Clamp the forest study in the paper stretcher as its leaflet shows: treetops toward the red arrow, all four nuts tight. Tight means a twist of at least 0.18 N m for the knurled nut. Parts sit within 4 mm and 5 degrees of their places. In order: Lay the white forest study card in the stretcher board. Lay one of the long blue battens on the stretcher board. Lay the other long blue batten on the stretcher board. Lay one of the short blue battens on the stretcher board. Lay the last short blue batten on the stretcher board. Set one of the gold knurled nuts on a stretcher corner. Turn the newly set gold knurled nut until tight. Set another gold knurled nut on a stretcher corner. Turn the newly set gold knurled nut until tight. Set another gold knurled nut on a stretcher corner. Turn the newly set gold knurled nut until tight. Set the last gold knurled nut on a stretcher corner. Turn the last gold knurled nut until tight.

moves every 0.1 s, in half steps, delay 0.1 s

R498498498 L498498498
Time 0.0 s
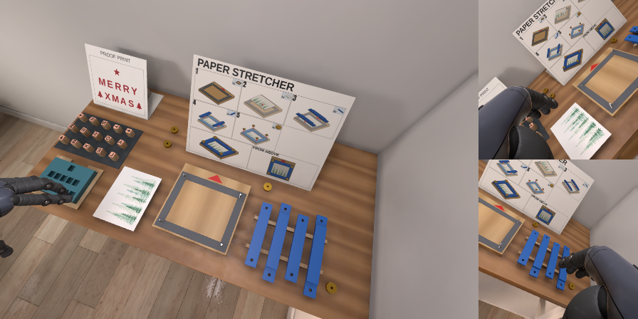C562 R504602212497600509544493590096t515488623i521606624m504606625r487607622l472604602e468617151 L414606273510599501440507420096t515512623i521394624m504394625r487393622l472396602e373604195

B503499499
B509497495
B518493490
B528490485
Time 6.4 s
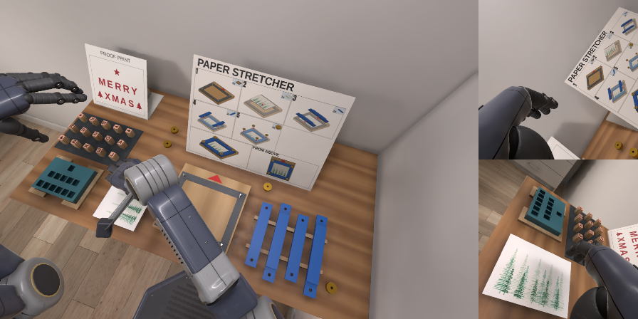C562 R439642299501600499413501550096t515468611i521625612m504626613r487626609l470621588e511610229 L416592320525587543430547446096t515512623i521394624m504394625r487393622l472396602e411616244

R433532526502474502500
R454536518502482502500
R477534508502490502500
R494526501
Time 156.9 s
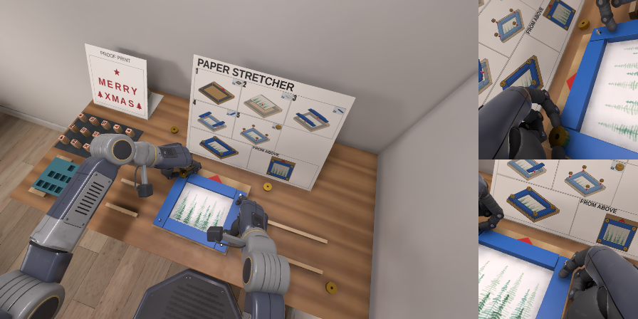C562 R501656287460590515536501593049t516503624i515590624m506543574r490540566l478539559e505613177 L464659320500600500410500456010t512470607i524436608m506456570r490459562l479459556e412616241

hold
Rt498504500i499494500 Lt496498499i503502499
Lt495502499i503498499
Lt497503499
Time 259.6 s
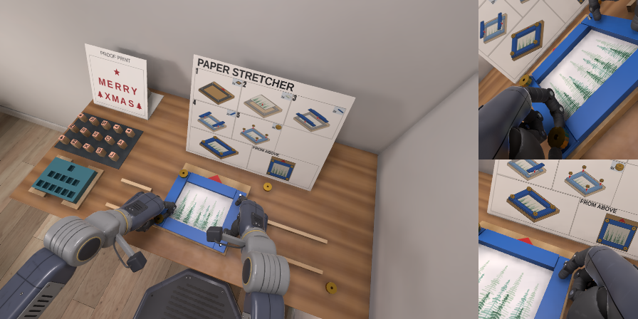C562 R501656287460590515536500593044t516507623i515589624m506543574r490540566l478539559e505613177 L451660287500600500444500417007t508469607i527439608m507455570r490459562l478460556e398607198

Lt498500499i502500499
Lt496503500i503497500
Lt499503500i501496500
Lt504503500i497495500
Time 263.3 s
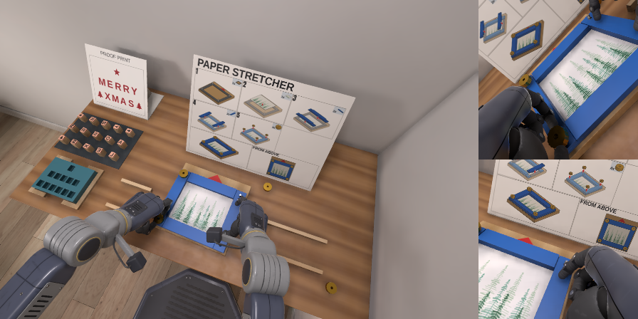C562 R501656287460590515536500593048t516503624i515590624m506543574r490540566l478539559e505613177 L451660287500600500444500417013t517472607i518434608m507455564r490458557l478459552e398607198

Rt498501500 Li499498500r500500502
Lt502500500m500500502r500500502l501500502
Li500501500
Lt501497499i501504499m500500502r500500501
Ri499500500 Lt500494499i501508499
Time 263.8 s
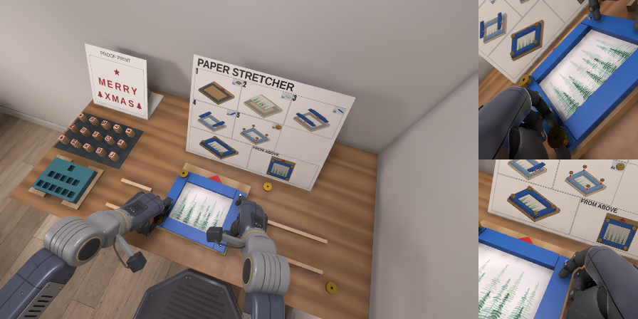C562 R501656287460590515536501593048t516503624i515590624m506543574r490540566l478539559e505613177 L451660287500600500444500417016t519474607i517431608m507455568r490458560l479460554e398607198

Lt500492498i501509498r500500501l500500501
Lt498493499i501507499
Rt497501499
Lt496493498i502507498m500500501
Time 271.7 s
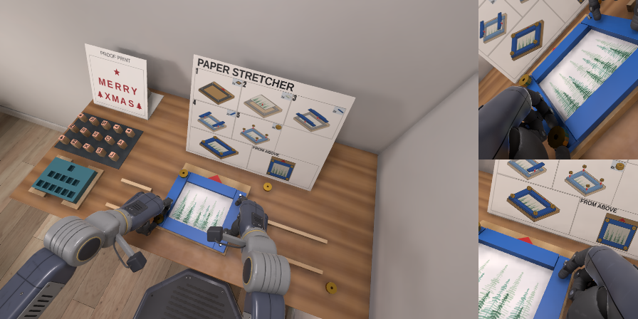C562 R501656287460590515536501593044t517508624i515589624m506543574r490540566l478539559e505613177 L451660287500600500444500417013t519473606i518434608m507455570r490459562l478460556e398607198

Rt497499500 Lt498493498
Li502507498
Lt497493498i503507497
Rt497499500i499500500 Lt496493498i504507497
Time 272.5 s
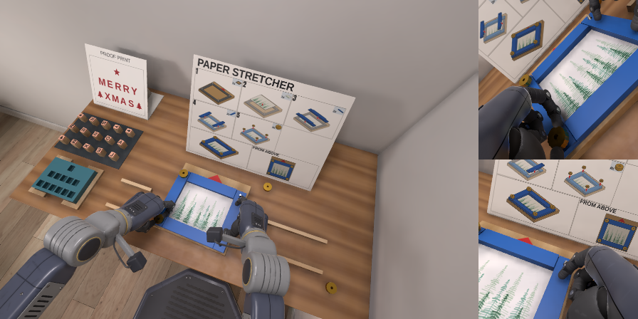C562 R501656287460590515536500593044t517507624i515589624m506543574r490540566l478539559e505613177 L451660287500600500444500417008t511470607i525437609m507455570r490459562l478460556e398607198

Ri499500500 Li500508497
Rt497498499 Lt496500499i503500499
Rt497497499i499501500 Lt496502499i503497499
Lt497503499i502496499
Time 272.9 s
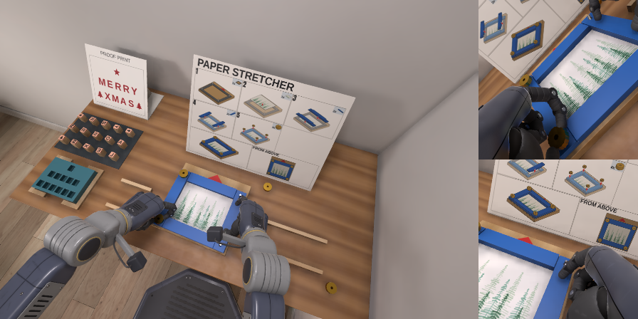C562 R501656287460590515536501593044t517507623i515589624m506543574r490540566l478539559e505613177 L451660287500600500444500417006t505468607i530439608m507455570r490459562l478460556e398607198

Rt496497500 Lt504504500i497495500
Rt495497500 Lt511504500i491494500
Lt514504500i487495500
Lt511502500i490498500
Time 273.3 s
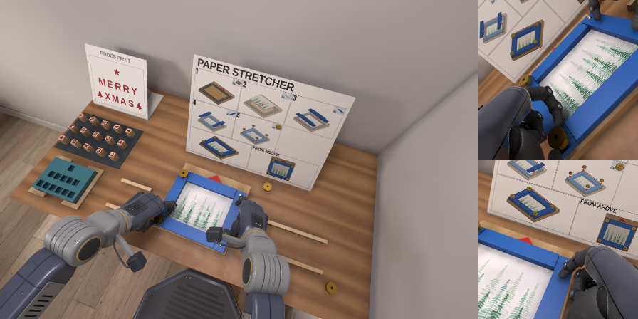C562 R501656287460590515536500593045t516507623i515589624m506543574r490540566l478539559e505613177 L451660287500600500444500417013t511472606i525432608m507455570r490459562l478460556e398607198

Rt495496500 Lt506498500i495503500
Lt502495499i499508499
Ri498501501 Lt500492498i501510498
Ri499501501 Lt499493498
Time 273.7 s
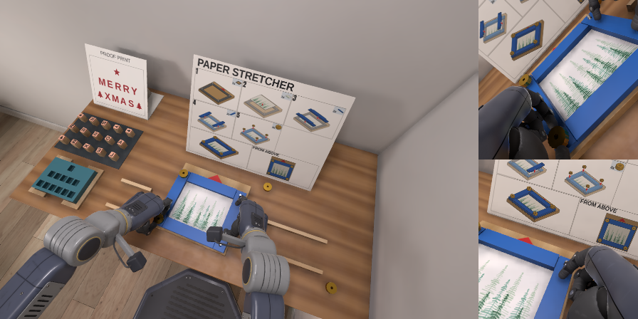C562 R501656287460590515536501593044t516507623i515589624m506543574r490540566l478539559e505613177 L451660287500600500444500417012t519472606i517435608m507455570r490459562l478460556e398607198

Rt495495500 Lt498493498
Ri499502500 Lt497493498i502507498
Lt497493498i504507498
Lt496492498i505508497
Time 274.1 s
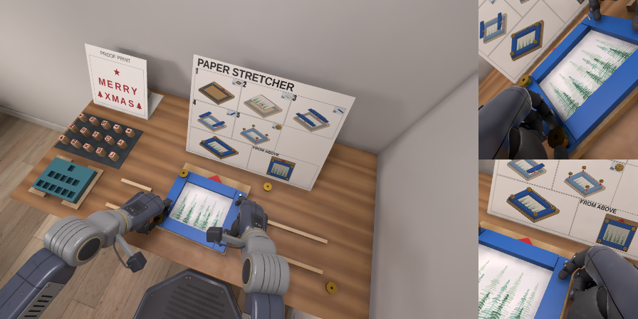C562 R501656287460590515536500593046t515505623i515588625m506543574r490540566l478539559e505613177 L451660287500600500444500417011t516471607i518436609m507455570r490459562l478460556e398607198

Rt496496500 Lt495492498i505508497
Ri499503500 Lt495491498i504508497
Rt496496500 Lt496490497i502509497
Rt497496500
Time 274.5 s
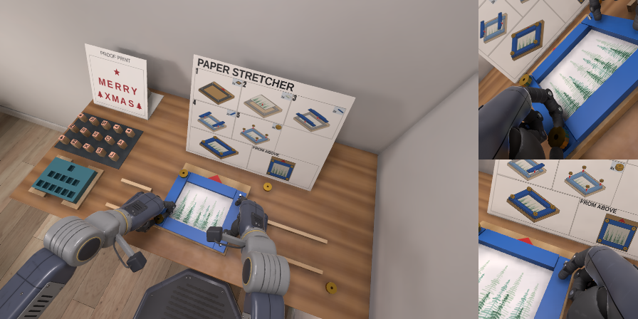C562 R501656287460590515536501593046t515505624i515589625m506543574r490540566l478539559e505613177 L451660287500600500444500417008t510469607i526438608m507455570r490459562l478460556e398607198

Lt496498500i502501500
Lt495502500i503498500
Ri500503499 Li503497500
Lt501503499i499496499
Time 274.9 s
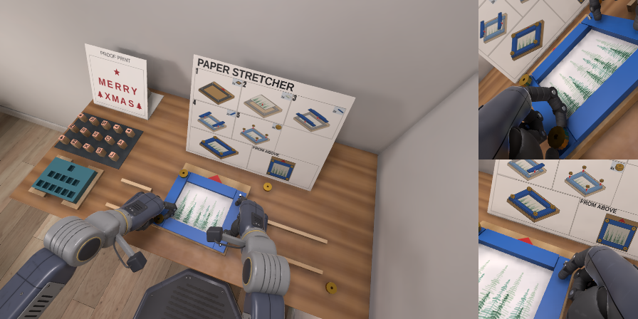C562 R501656287460590515536501593047t515504624i515589625m506543574r490540566l478539559e505613177 L451660287500600500444500417007t504469607i530438609m507455570r490459562l478460556e398607198

Rt498496499 Lt508504500i493494500
Lt513504500i488495500
Lt513503500i488497500
Rt497497500 Lt508500499i493501499
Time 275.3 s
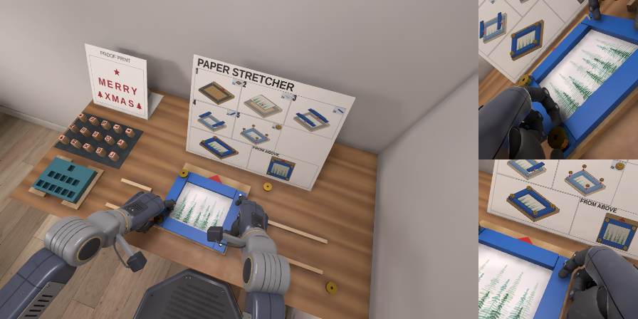C562 R501656287460590515536501593048t516503623i515590624m506543574r490540566l478539559e505613177 L451660287500600500444500417015t513473607i522432608m507455570r490459562l478460556e398607198

Rt496497500i499502500 Lt504496499i498506499
Lt501493498i501509498
Rt497497500 Lt499492498i501508498
hold
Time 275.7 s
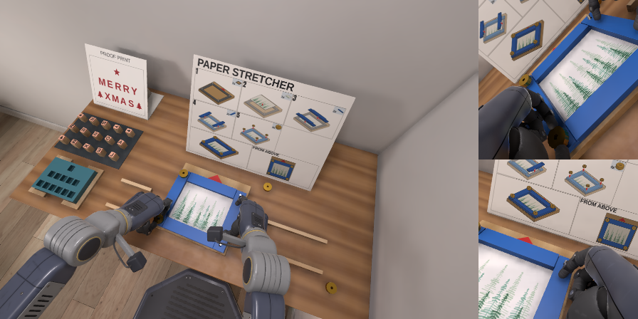C562 R501656287460590515536501593048t516504624i515590624m506543574r490540566l478539559e505613177 L451660287500600500444500417011t518471606i518436608m507455570r490459562l478460556e398607198

Ri498502500 Lt498493498i502507498
Lt496493498i503507498
Lt495493498i504507498
Lt495492497i505508497
Lt495491497i505509497
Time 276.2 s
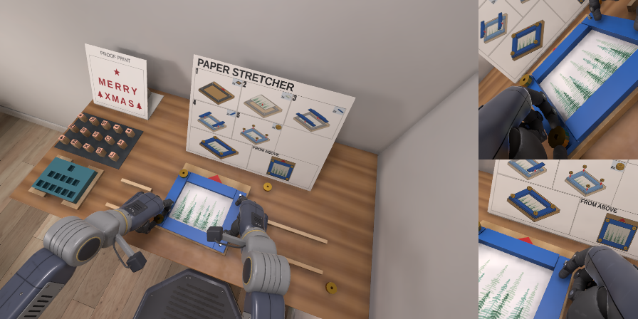C562 R501656287460590515536501593048t516504624i515590624m506543574r490540566l478539559e505613177 L451659287500600500444500417010t515471607i521436609m507455570r490459562l478460556e398607198

Lt495491497
Lt496490498i501509497
Ri499501501 Lt495497500i502502500
Lt495500500i503499500
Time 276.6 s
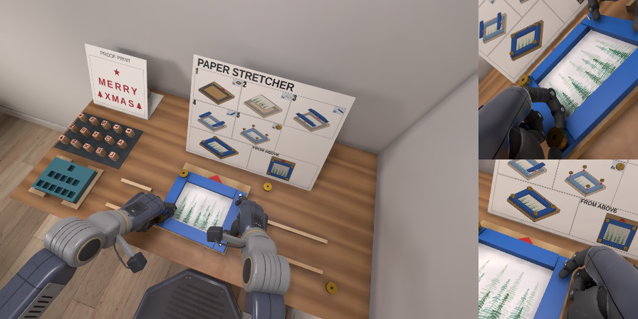C562 R501656287460590515536501593048t516504624i515590624m506543574r490540566l478539559e505613177 L451660286500600500444500417006t508469607i528440608m507455570r490459562l478460556e398607198

Lt494502499i503496500
Lt498502499i501496500
Lt505503500i496495500
Ri499502499 Lt512504500i490495500
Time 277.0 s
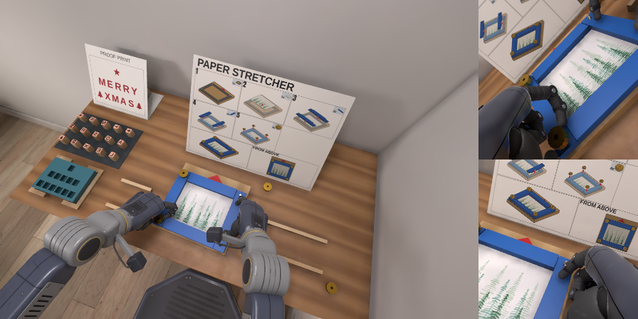C562 R501656287460590515536500593048t516503624i515589625m506543574r490540566l478539559e505613177 L451660287500600500444500417010t503470606i531436608m507455570r490459562l478460556e398607198

Rt498498499 Lt514504500i487496500
Lt511501500i491499500
Rt498499500 Lt505497499i496504499
Rt497499500 Lt501494498i500508498
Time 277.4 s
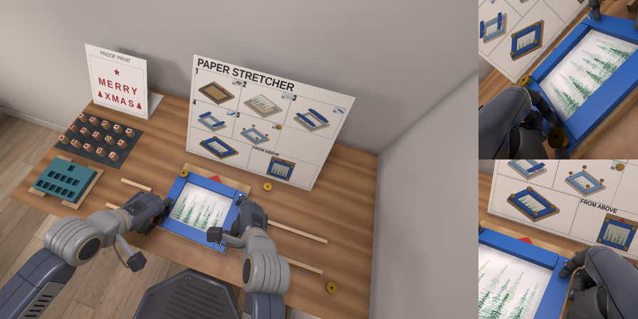C562 R501656287460590515536500593049t516503623i515590624m506543574r490540566l478539559e505613177 L451660287500600500444500417015t518474607i518432608m507455570r490459562l478460556e398607198

Lt500492498i501509498
Lt498493498
Rt497499500i499501500
Lt497493498i503507497
Lt496493498i504507497
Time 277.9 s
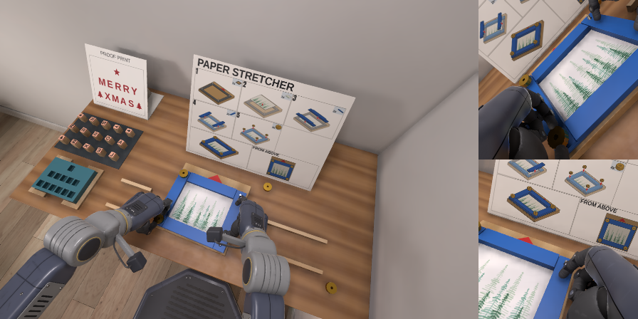C562 R501656287460590515536501593048t516503623i515590624m506543574r490540566l478539559e505613177 L451660287500600500444500417011t518471607i517435608m507455570r490459562l478460556e398607198

Lt495492498i505508497
Rt498500500i499500500 Lt494491498i504508498
Lt495491498i503509498
Lt496491498i502509498
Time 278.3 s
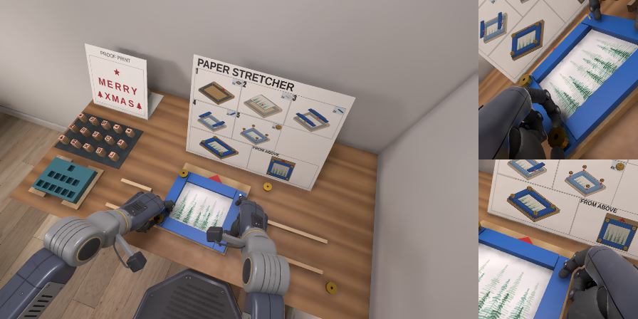C562 R501656287460590515536501593048t516503623i515590624m506543574r490540566l478539559e505613177 L451660287500600500444500417009t511470607i524437609m507455570r490459562l478460556e398607198

Lt498491497
Lt496498499i503501499
Ri499500501 Lt495501499i503497499
Lt496502499
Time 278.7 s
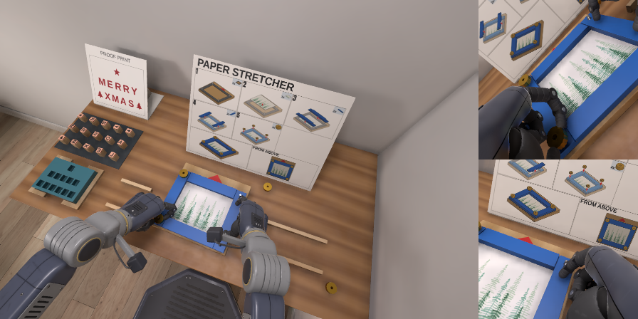C562 R501656287460590515536501593048t516504623i515590624m506543574r490540566l478539559e505613177 L451660286500600500444500417006t506468607i529439609m507455570r490459562l478460556e398607198

Ri499499501 Lt502503500i498495500
Lt509504500i492495500
Rt498500501 Lt514504500i488495500
Ri499500500 Lt512502500i489498500
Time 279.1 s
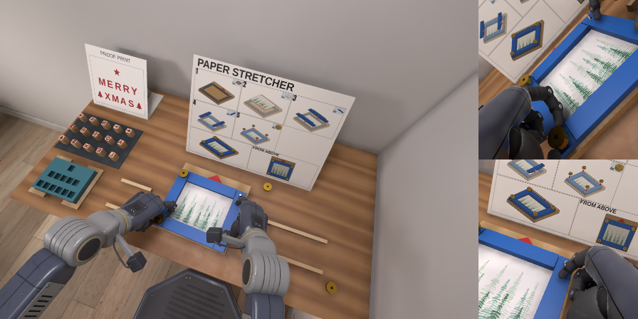C562 R501656287460590516536500593048t516503624i515589625m506543574r490540566l478539559e505613177 L451660287500600500444500417013t509472607i525433608m507455570r490459562l478460556e398607198

Rt498501500 Lt507499499i494502499
Ri499500499 Lt503495499i499506499
Lt501492498i501509498
Lt499493498i501508498
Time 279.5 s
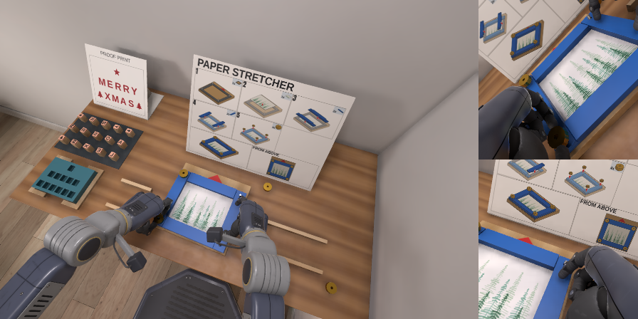C562 R501656287460590515536500593048t516503624i515590624m506543574r490540566l478539559e505613177 L451660287500600500444500417012t519472606i518435608m507455570r490459562l478460556e398607198

Lt498494498
Rt498502500i499499500 Lt497493498i502507498
Lt496493498i504507498
Lt495492498i505507498
Rt498503500 Lt494492497i505508497
Rt498503501 Lt494491497i503508497
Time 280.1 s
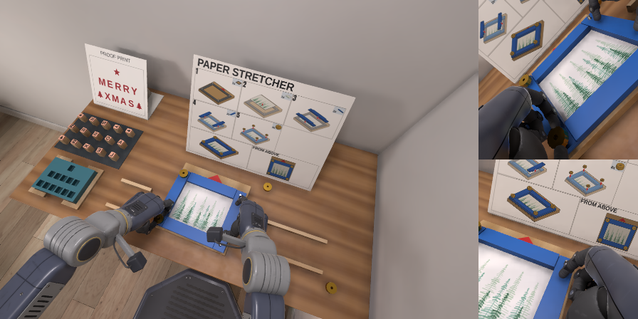C562 R501656287460590515536501593048t516504624i515590624m506543574r490540566l478539559e505613177 L451660287500600500444500417010t516471607i521436609m507455570r490459562l478460556e398607198

Ri499498501 Lt495490498i502509497
Rt498504501 Lt497490498i501508497
Lt496498500i503502500
Rt498504500i499498500 Lt495500499i503499500
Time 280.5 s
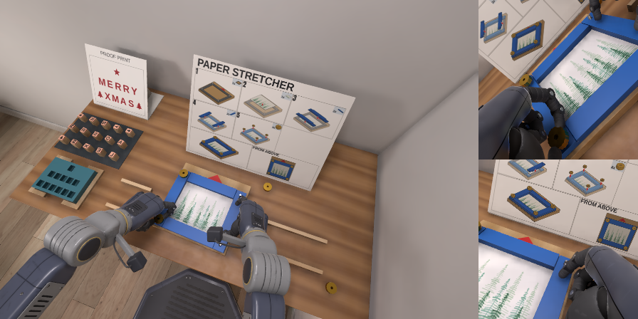C562 R501656287460590515536501593048t516504624i515590624m506543574r490540566l478539559e505613177 L451660287500600500444500417007t508469607i528439608m507455570r490459562l478460556e398607198

Lt495502499i503497500
Ri499497500 Lt499503499i500496499
Lt506504500i494494500
Lt513504500i489495500
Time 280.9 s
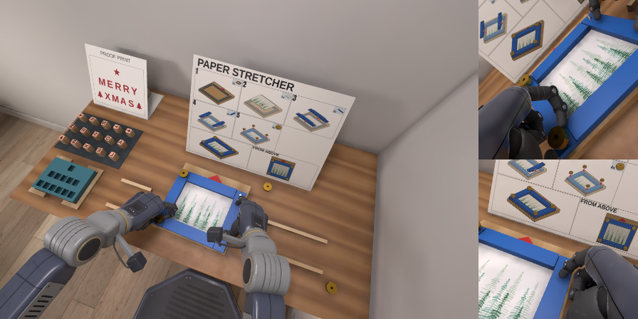C562 R501656287460590515536501593048t516504624i515590624m506543574r490540566l478539559e505613177 L451660287500600500444500417009t503470606i531437608m507455570r490459562l478460556e398607198

Rt498504500i499497500 Lt514503500i488496500
Lt510501500i492500500
Lt504497499i497505499
Ri499496500 Lt501493498i500509498
